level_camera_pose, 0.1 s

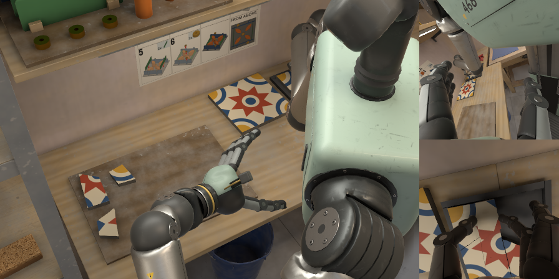R 313 1145 1354, -8 97 23, 92 -1 38, 37, tips 0 -31 145, 23 78 145, 0 24 146, -23 89 140. L 108 819 659, 73 25 63, 42 56 -71, 126, tips 0 76 145, 23 -74 147, 0 -74 147, -23 -74 147. Camera 1190, 0 74 67, 100 0 0
R578786589492597523592499538037t500500500i500500500m500500500r500500500 L527705415573525563542556429126t500500500i500500500m500500500r500500500

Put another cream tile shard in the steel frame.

R578787588489597521592502538022t500508498m500487496 L527705415574525563542556429126
